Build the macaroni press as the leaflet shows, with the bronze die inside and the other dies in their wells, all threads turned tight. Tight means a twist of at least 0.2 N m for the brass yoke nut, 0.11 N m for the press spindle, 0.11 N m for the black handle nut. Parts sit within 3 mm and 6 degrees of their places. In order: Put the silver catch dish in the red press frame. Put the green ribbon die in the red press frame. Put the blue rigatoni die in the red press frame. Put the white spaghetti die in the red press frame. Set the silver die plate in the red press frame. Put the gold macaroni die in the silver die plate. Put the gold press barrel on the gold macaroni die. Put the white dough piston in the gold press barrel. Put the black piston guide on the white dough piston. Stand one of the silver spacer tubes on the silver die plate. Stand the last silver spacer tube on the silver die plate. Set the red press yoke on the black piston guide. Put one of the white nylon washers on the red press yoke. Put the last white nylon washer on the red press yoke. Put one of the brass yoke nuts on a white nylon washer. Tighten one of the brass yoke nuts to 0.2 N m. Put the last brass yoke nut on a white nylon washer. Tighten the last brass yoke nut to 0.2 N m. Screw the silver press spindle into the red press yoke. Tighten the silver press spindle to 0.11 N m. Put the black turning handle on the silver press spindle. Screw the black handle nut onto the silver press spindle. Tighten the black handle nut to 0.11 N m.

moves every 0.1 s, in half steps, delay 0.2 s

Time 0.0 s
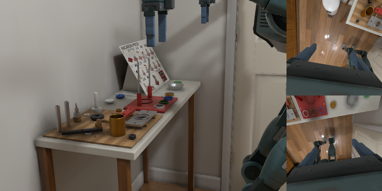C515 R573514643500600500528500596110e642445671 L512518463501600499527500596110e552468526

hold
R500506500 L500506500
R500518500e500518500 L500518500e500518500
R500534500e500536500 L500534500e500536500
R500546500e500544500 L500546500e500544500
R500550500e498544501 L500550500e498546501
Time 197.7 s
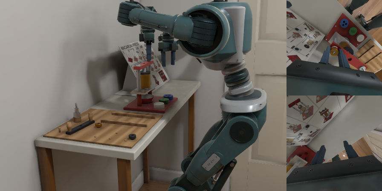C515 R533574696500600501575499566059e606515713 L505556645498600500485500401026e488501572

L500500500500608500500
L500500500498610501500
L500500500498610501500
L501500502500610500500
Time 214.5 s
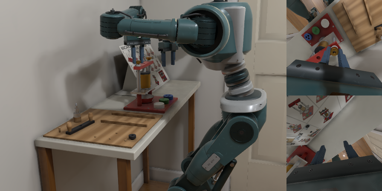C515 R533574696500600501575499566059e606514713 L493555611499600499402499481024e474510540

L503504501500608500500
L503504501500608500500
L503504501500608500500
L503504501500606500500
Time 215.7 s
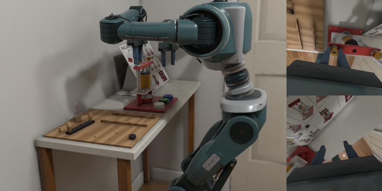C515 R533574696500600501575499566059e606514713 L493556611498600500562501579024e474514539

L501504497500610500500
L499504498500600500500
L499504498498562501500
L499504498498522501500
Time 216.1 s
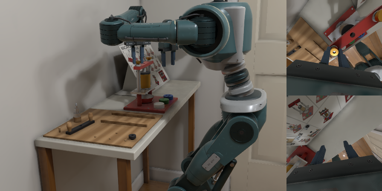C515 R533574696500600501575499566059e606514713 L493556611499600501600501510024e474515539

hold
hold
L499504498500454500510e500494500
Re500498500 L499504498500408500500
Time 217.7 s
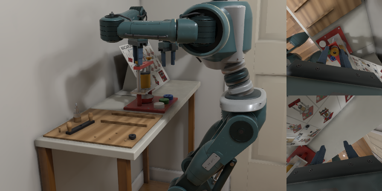C515 R533574696500600501575499566059e606514713 L493556611498600499438500578034e474511539

L500500500500392500500
L500498500500394500500
L500498500500392500500
L500500500500390500500
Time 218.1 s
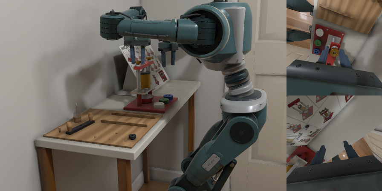C515 R533574696500600501575499566059e606515713 L493556611499600499400499508034e474509539

L500500500500390500500
L500500500500390500500
L500500500500392500500
L501500502500392500500
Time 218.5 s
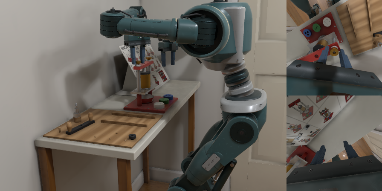C515 R533574696500600501575499566059e606515713 L493556611499600499427499431034e475507539

L501500502500390500500
L500500500500390500500
L499500498500392500500
L500500500500394500500
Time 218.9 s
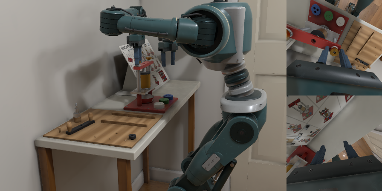C515 R533574696500600501575499566059e606515713 L493556611499600499502499400034e475505538

L501500502500390500500
L500500500500406500483
L500500500500484500500
L500500500500566500500
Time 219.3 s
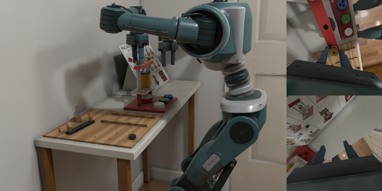C515 R533574696500600501575499566059e606515713 L493556611499600500574500433034e475503538

L500500500500602500500
L500500500500608500500
L500500500500610500500
L500500500500610500490
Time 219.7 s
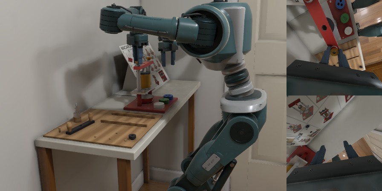C515 R533574696500600501575499566059e606515713 L493556611499600500536500407024e475505538

L500500500500608500500
L500500500500610500500
L500500500500612500500
L500500500500610500500
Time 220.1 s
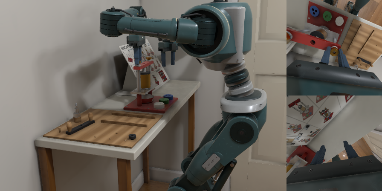C515 R533574696500600501575499566059e606515713 L493556611499600499455499411024e474508539

L500500500500610500500
L500500500500610500500
L501500502500608500500e500498500
L501500502500610500500
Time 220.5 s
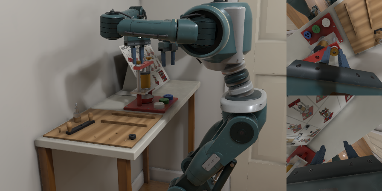C515 R533574696500600501575499566059e606515713 L493556611499600499403499474024e474510539

L501500502500610500500
L501500502500610500500
L501500502500610500500
L503500501500610500500
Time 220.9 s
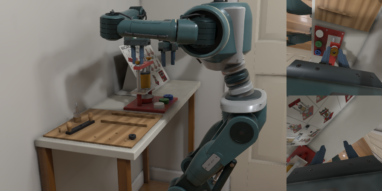C515 R533574696500600501575499566059e606515713 L493556611499600499415499553024e474511539

L503500501500610500500
L503500501500612500500
L503500501500610500500
L503500501500610500500
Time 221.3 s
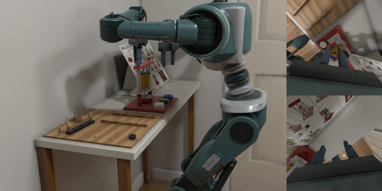C515 R533574696500600501575499566059e606515713 L493556611498600499484500599024e474512539

L502500499500610500500
L502500499500610500500
L502500499500610500500
L502500499500608500500
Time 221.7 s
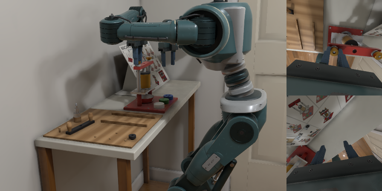C515 R533574696500600501575499566059e606515713 L493556611499600500554501584024e474514540

L502500499500610500500e500498500
L502500499500600500500
L502500499500562500500
L502500499500522500500
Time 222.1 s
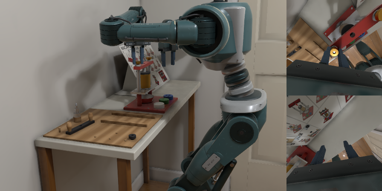C515 R533574696500600501575499566059e606514713 L493556611499600500600501507024e474514540

hold
hold
L500500500500452500510
L500500500500406500500
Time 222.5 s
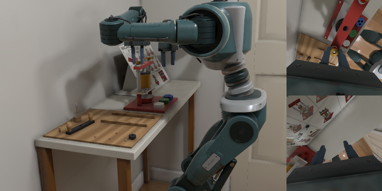C515 R533574696500600501575499566059e606514713 L493556611499600500599501488024e474514540

L500500500500392500500
L500500500500392500500
L500500500500392500500
L500498500500392500500
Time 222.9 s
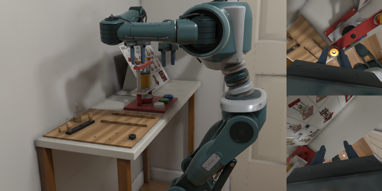C515 R533574696500600501575499566059e606514713 L493556611499600500590501543034e474514540

L500498500500390500500
L500500500500390500500
L499502498500390500500
L499500498500390500500
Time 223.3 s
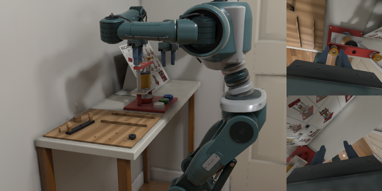C515 R533574696500600501575499566059e606514713 L493556611498600499519501598034e474512540

L500500500500392500500
L500500500500392500500
L500500500500392500500
L500500500500388500500
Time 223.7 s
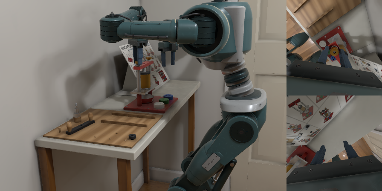C515 R533574696500600501575499566059e606514713 L493556611499600499440500580034e474512540

L500500500500390500500
L500500500500390500500
L500500500500390500500
L500500500500390500500
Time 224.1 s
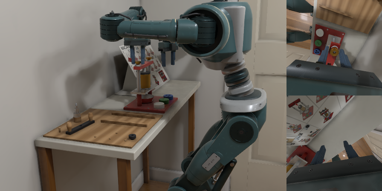C515 R533574696500600501575499566059e606514713 L493556611499600499400499509034e474510539

L500500500500392500500
L500500500500392500500e502484499
L500500500500392500500
L500500500500390500500
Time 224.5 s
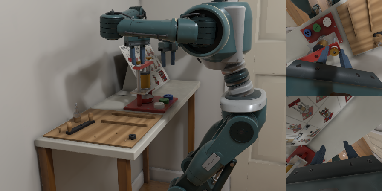C515 R533574696500600501575499566059e606514713 L493556611500600499426499432034e474508539

L500500500500392500500
L500498500498392501500
L500500500498392501500
L500500500500390500500
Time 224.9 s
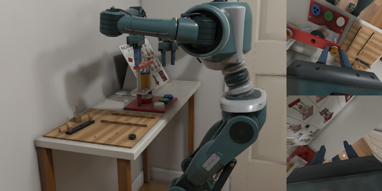C515 R533574696500600501575499566059e606514713 L493556611500600500501500400034e475506538

L500500500502390499500
L500500500500406500483
L500500500500482500500
L500500500500566500500
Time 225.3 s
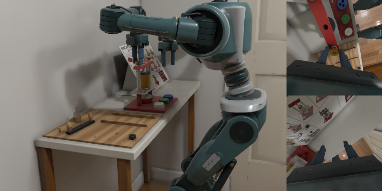C515 R533574696500600501575499566059e606514713 L493556611499600500574501432034e475504538

L500500500500602500500
L500500500500608500500
L500500500500610500500
L500500500500608500500
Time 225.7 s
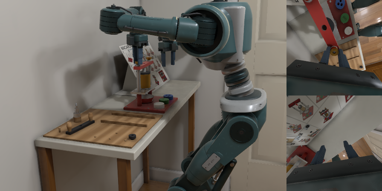C515 R533574696500600501575499566059e606514713 L493556611500600500536500407026e475506538

L500500500500608500500
L500500500500610500500
L500500500500610500500
L500500500500610500500
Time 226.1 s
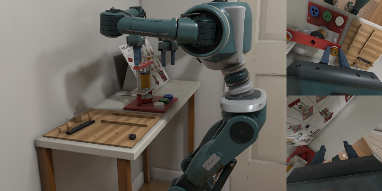C515 R533574696500600501575499566059e606514713 L493556611500600499455499411026e474508539

L500500500500610500500
L500500500500610500500
L500500500500610500500
L500500500500610500500
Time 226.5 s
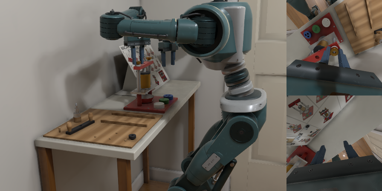C515 R533574696500600501575499566059e606514713 L493556611499600499404499473026e474510539

L500500500500608500500e501498502
L500500500500608500500
L500500500500610500500
L500500500500610500500
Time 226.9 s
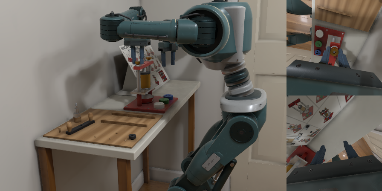C515 R533574696500600501575499566059e606514713 L493556611499600499416500554026e474511539

L500500500500608500500
L500500500500608500500
L500500500500610500500
L500500500500612500500
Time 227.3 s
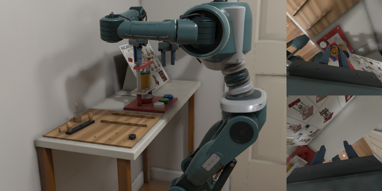C515 R533574696500600501575499566059e606514713 L493556611498600499483500599026e474512540

L500500500500610500500
L500500500500608500500
L500500500500610500500
L500500500500608500500
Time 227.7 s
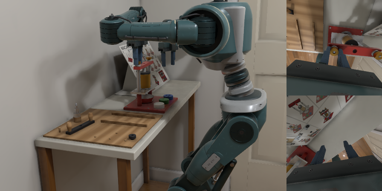C515 R533574696500600501575499566059e606514713 L493556611498600500562501578026e474514539

L500500500500608500500
L500500500500602500500
L500500500500562500500
L500500500500520500500
